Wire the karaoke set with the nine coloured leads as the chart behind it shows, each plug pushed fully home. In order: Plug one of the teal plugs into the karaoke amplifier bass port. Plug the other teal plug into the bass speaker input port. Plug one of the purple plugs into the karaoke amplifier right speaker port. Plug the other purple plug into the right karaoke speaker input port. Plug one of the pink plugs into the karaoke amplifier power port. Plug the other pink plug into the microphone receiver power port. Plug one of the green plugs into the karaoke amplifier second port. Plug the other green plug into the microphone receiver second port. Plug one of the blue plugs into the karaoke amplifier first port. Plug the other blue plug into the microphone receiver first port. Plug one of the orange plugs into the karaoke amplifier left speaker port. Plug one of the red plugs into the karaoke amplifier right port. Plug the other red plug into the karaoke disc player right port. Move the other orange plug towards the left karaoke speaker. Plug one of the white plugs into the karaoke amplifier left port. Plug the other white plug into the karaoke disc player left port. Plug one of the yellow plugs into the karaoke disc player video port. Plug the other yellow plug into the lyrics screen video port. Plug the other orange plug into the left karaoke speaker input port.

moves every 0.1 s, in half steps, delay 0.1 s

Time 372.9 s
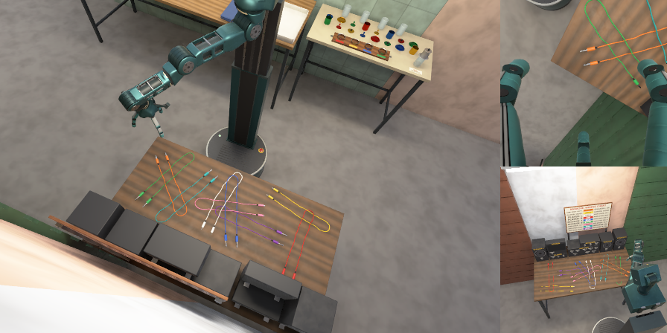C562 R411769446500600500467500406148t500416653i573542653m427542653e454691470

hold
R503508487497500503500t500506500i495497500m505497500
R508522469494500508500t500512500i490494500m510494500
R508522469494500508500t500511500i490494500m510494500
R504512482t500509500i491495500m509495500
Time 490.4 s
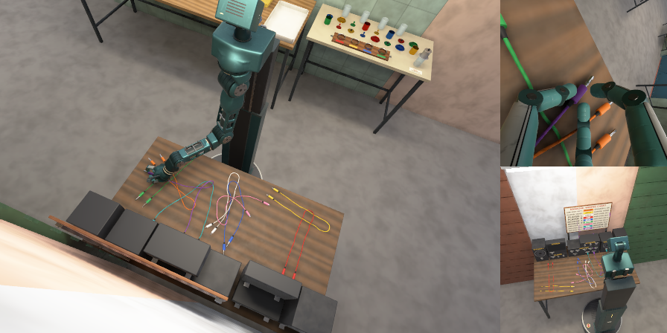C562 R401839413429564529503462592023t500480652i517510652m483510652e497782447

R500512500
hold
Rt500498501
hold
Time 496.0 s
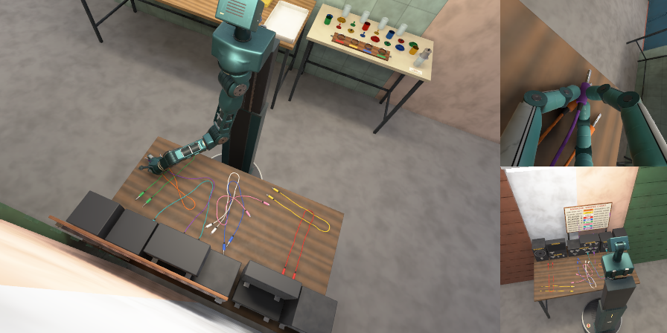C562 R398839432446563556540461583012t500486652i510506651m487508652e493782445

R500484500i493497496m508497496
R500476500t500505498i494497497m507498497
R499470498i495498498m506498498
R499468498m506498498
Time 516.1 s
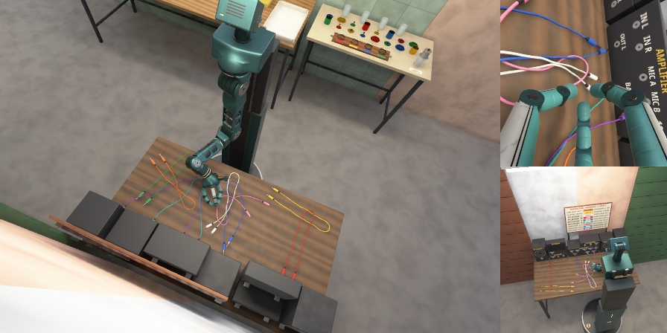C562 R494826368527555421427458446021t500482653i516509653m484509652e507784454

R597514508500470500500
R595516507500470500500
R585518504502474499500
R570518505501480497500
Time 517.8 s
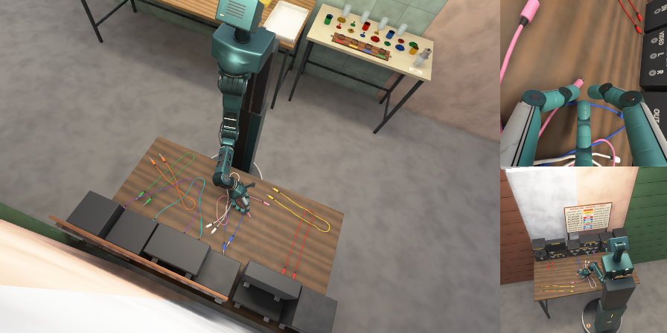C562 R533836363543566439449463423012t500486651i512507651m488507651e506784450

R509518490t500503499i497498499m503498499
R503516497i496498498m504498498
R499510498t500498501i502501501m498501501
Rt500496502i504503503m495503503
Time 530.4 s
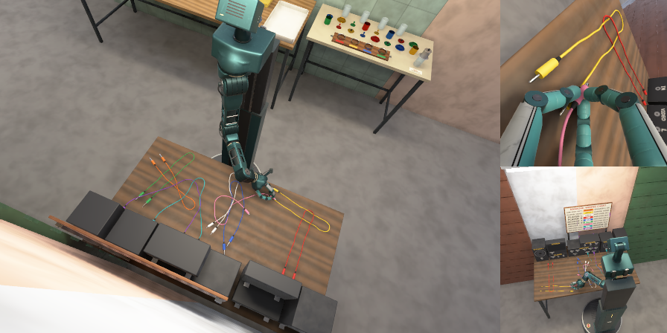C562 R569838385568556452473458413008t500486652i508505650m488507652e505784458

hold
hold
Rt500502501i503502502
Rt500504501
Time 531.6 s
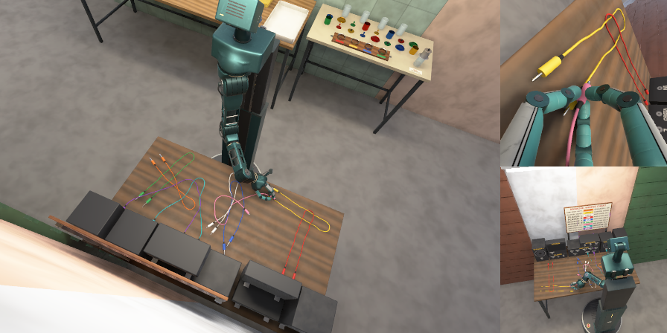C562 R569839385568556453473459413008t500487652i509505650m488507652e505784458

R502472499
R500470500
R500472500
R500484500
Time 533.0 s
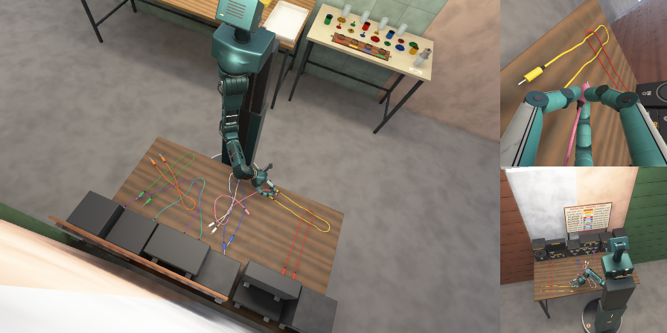C562 R568822385574551456476459412007t500488651i508505650m489507652e505784459

R507402462489492474500t500521487i478488483m527485480
R506402458488494472500
R501402458488496472500t500518489i481489486m524487483
R498400461491498474500t500514492i486492491m519489488
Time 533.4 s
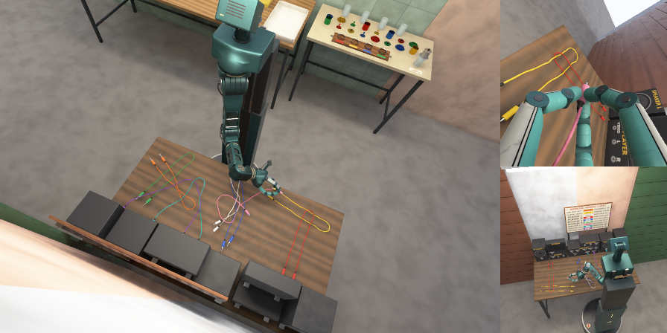C562 R570797376586530458473456414006t500488651i508505650m489506651e507784448

R495400463491498474500t500515492i485492490m520489487
R491400465491498474500t500514492i486492491m519489487
R489400465491498474500
R487400471492498473500
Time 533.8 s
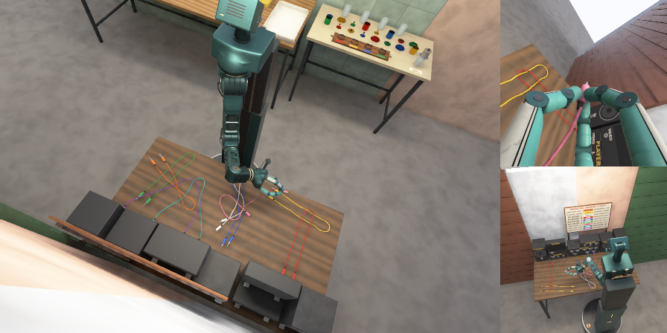C562 R568774368590510458466456417006t500488651i508505650m489506652e507783438

R484398474492500473500
R483396477492500473500t500516491i485491490m520488486
R480396480491498474500t500518490i482490488m523487484
R478396485491498474500t500520488i480489485m525485481
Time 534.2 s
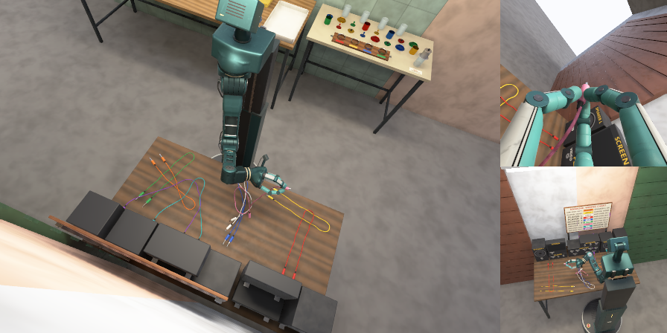C562 R565754363591493458459459418006t500488651i508505650m489506652e507781432

R477396488493500475500t500521487i478488484m526484480
R477396493493498475500
R476396495491498474500
R476398500491498475500
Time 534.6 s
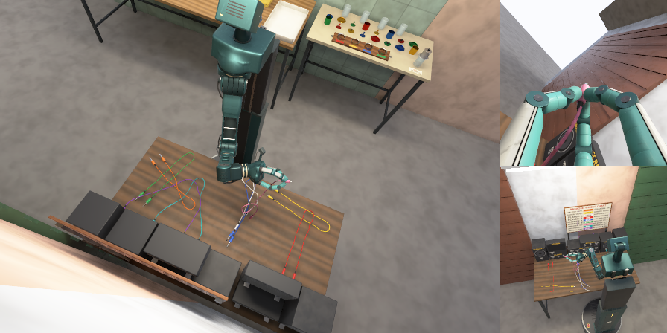C562 R560728360588472461453463420006t500488651i508504650m489506651e504778420

R476398504490500476500
R475396509490500476500
R477396512490498476500
R477396517488498477500
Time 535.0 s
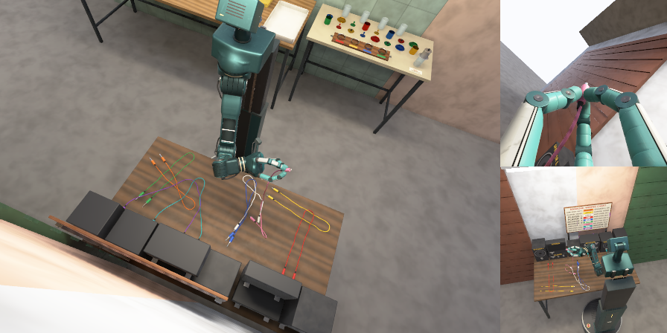C562 R555708361582456464447466422006t500488651i508504650m489506651e503775414

R478398519486500478500
R478398520486500478500
R480398524484502479500
R482398528483504481500
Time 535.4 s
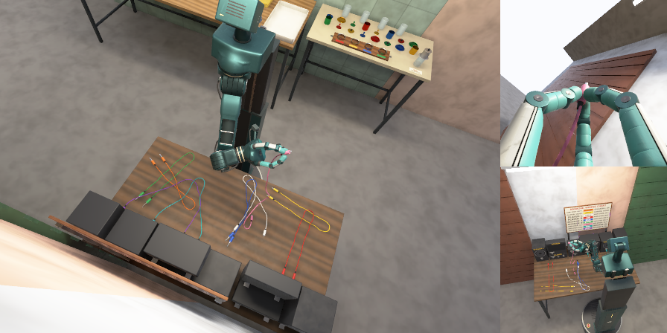C562 R549682366573439470442468425006t500488651i508504650m489506651e501768403

R482398530482504484500
R484398529481506486500m526484479
R487398525479508487500t500518489i482489487m523485482
R487396521479512492500t500519488i480489486m524484481
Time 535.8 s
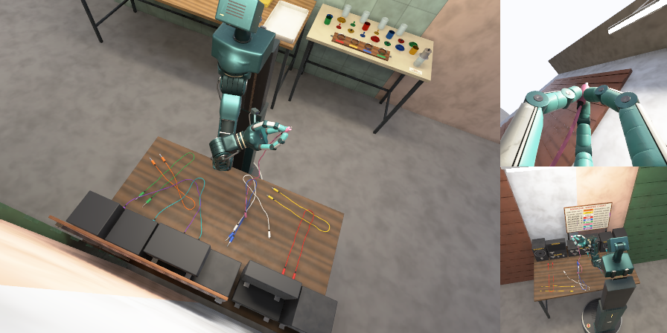C562 R546663372566429476437465431006t500488651i508504650m489506651e499760394

R487394516481514495500t500514492i487492491m518488487
R485392511483518496500m518488487
R484392503487522499500m518488487
R480394498490524502500t500517491i484491489m521486485
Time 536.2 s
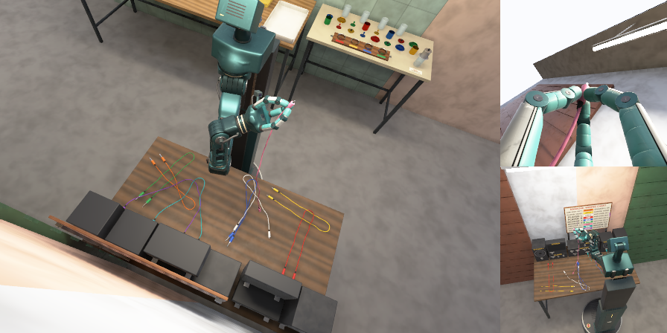C562 R543639375560423480428459444006t500488651i508505650m489506651e496743381

R478396494492522501500t500514492i487492491m518488487
R477408493496520500500t500517490i484491489m521486485
R480424494498518501500t500515492i487492491m518487487
R482442495500514500500m518487487
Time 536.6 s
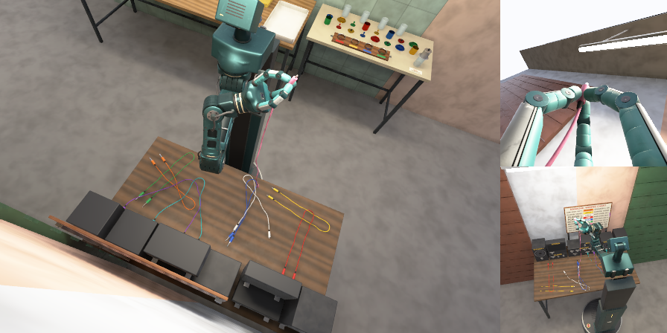C562 R538617374558422475421455459006t500488651i508505650m489506651e489719372

R488458497500508500500m518487487
R492478497500504500500m518487487
Ri487492492m518487488
Rm518487488
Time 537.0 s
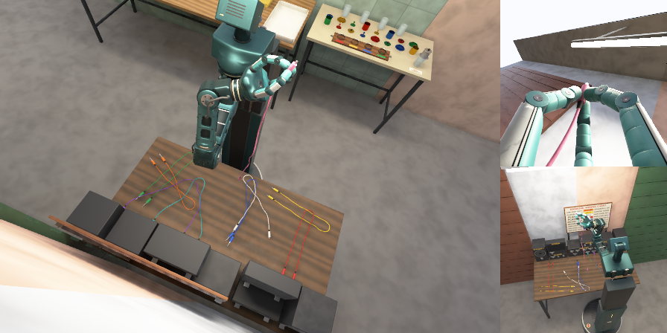C562 R535608373556423471419454465006t500488651i508505650m489506651e485709371

Rm518487487
Ri487492491m518487487
Ri487492491m518487487
Ri487492491m518487487
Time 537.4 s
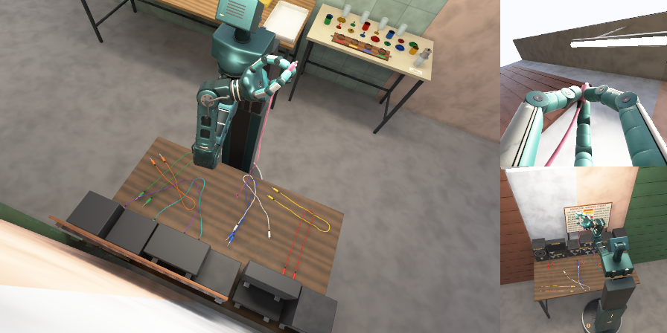C562 R535608373556422471418454465006t500488651i508505650m489506651e485709371

Ri487492492m518487487
Ri487492492m518487487
Ri487492492m518487487
Ri487492491m518487487
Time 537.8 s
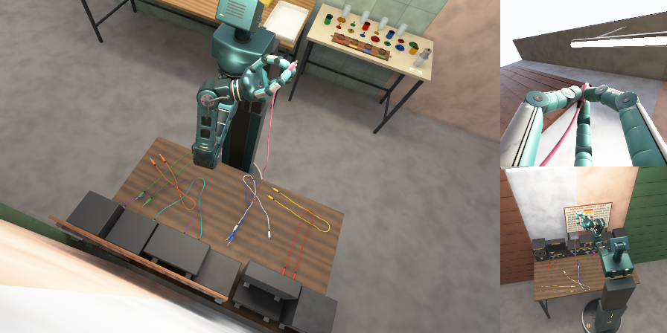C562 R535608373556422471418454465006t500488651i508505650m489506651e485709371

Ri487492491m518487487
Ri487492491m518486487
Ri487492492m518486487
Ri487492492m518486487
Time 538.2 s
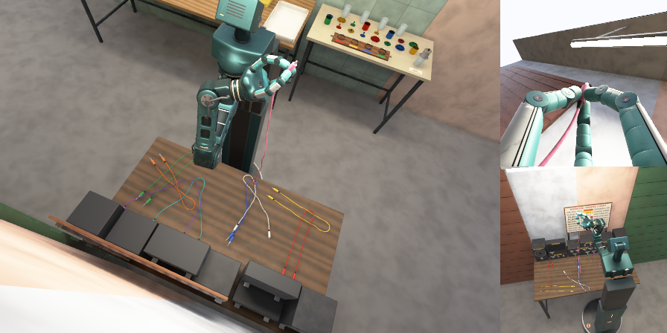C562 R535608373556422471418454465006t500488651i508505650m489506651e485709371

Ri487492492m517486487
Ri487491492m517486487
Rm517486487
Ri487491491m517486487
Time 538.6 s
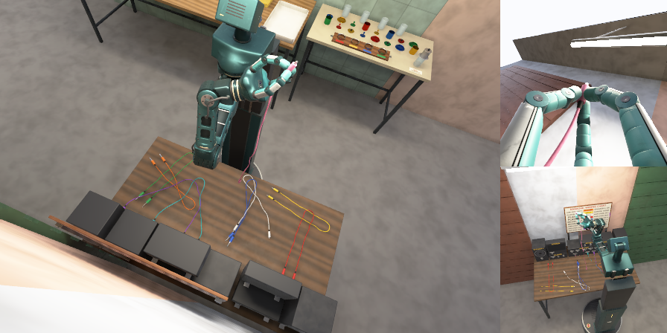C562 R535608373556422471418454465006t500488651i508505650m489506651e485709371

Ri487491491m517486487
Ri487491491m517486487
Ri487491491m517486487
Ri487491491m517486487
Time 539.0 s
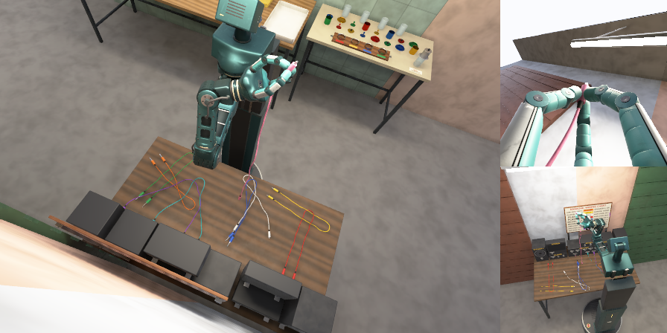C562 R535608373556422471418454465006t500488651i508505650m489506651e485709371

Ri487491491m517486487
Ri487491491m517486487
Ri487491491m517486487
Ri487491491m517486487
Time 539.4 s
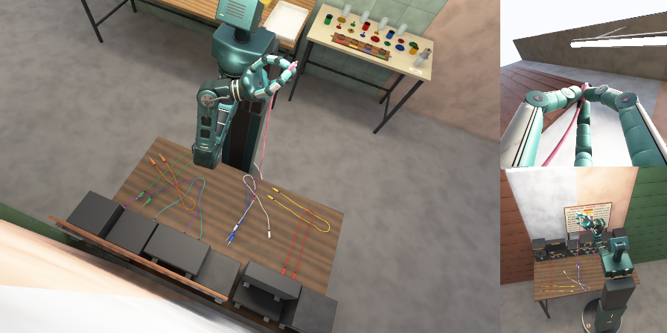C562 R535608373556422471418454465006t500488651i508505650m489506651e485709371

Rt499515492i487491491m517486487
Rt499515492i487491491m517486487
Rt499515492i487491491m517485487
Rt499515492i487491491m517485487
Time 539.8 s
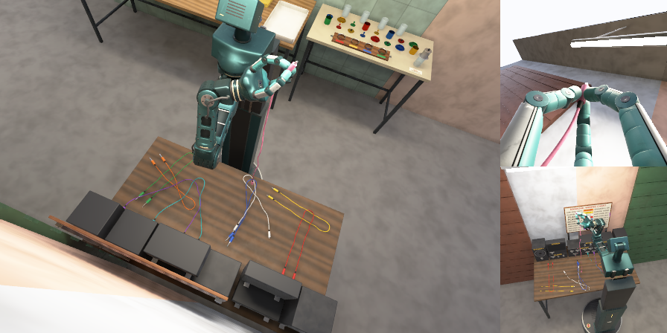C562 R535608373556422471418454465006t500488651i508505650m489506651e485709371

Ri487491491m517485487
Ri487491491m517485487
Ri488491491m517485487
Ri488491491m517485487
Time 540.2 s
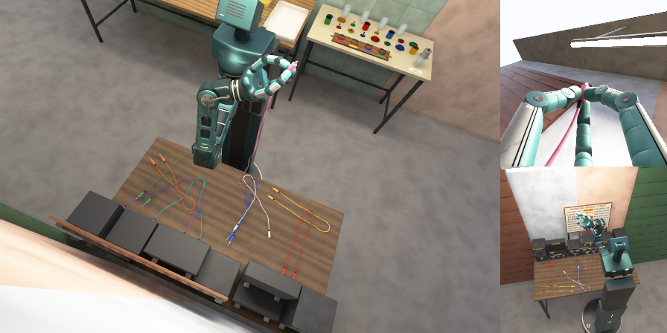C562 R535608373556422471418454465006t500488651i508505650m489506651e485709371

Rt499515492i488491492m517485487
Rt499515492i488491492m517485487
Rt499515492i488491492m517485487
Rt499515492i488491492m517485487
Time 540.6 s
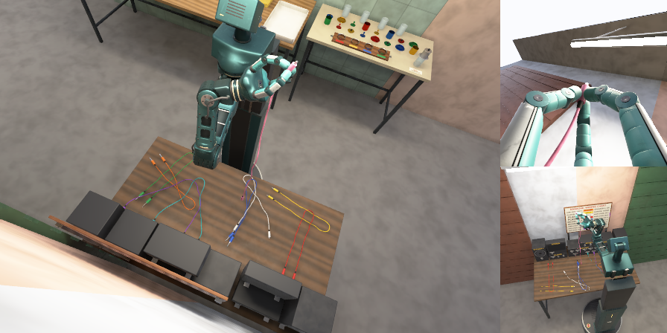C562 R535608373556422471418454465006t500488651i508505650m489506651e485709371

Rt499515492i488491492m517485487
Rt499515492i488491492m517485487
Rt499515492i488491492m517485487
Ri488491492m517485487
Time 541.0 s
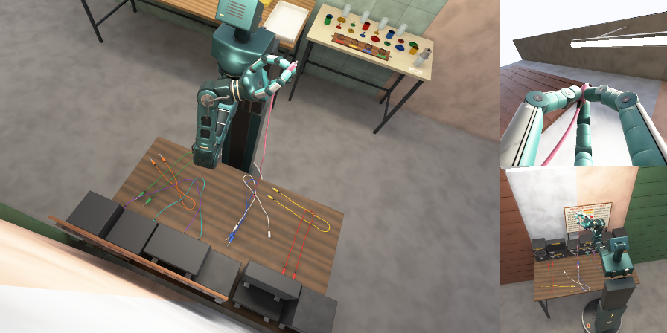C562 R535608373556422471418454465006t500488651i508505650m489506651e485709371

Ri488491492m517485487
Ri488491492m517485487
Rt499515491i488491492m517485487
Rt499515491i488491492m517485487
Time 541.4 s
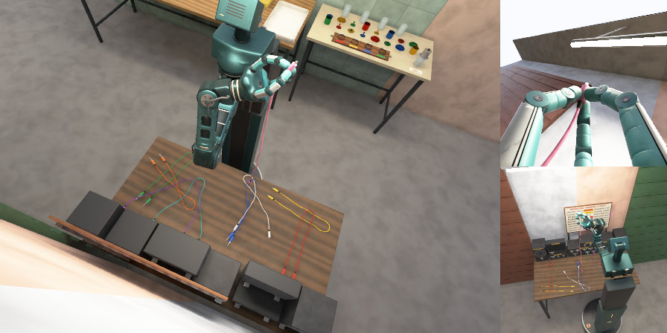C562 R535608373556422471418454465006t500488651i508505650m489506651e485709371

Rt499515491i488491492m516485487
Rt499515492i488491492m517485487
Rt499515492i488491492m517485487
Rt499515492i488491492m517485487
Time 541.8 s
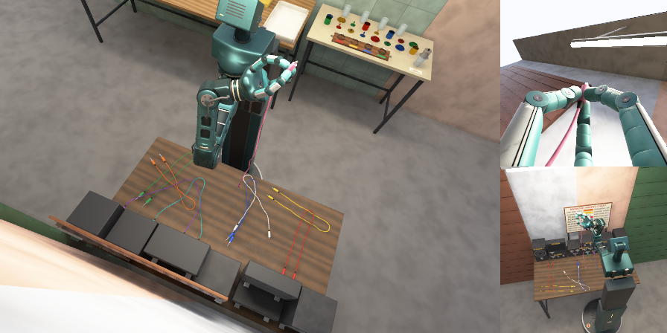C562 R535608373556422471418454465006t500488651i508505650m489506651e485709371

Rt499515491i488491492m516485487
Rt499515491i488491492m516485487
Rt499515491i488491492m516485487
Rt499515492i488491492m517484487
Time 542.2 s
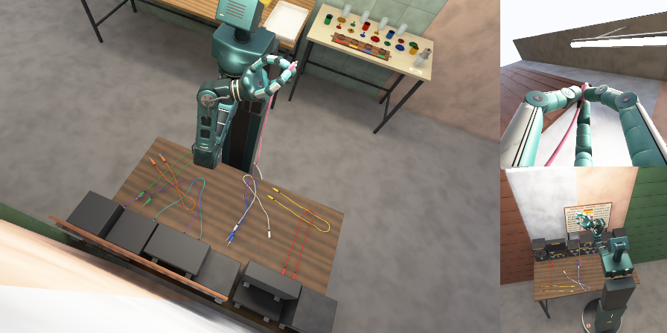C562 R535608373556422471418454465006t500488651i508505650m489506651e485709371

Rt499515492i488491492m517484487
Rt499515492i488491492m516484487
Rt499515491i489491492m516484487
Rt499515491i489491492m516484487
